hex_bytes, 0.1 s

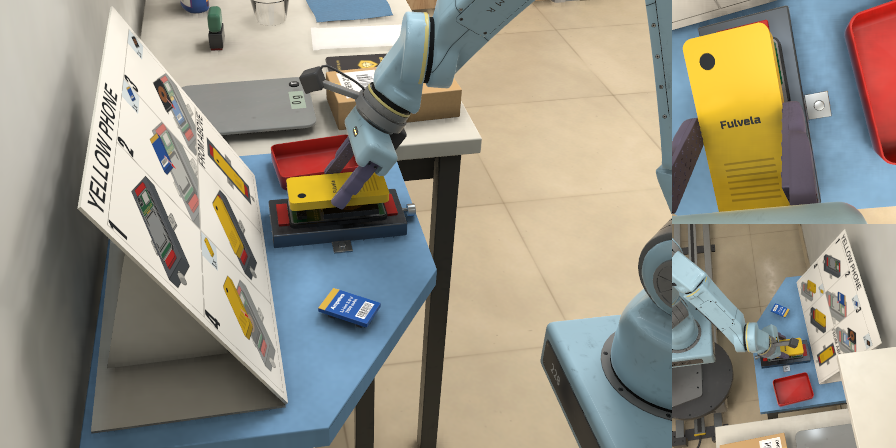R -11 569 879, -58 81 -8, -14 0 99, 57. Camera 633, -1 60 80, 100 2 0

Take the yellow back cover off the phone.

7D073C7D08237FF7D3578
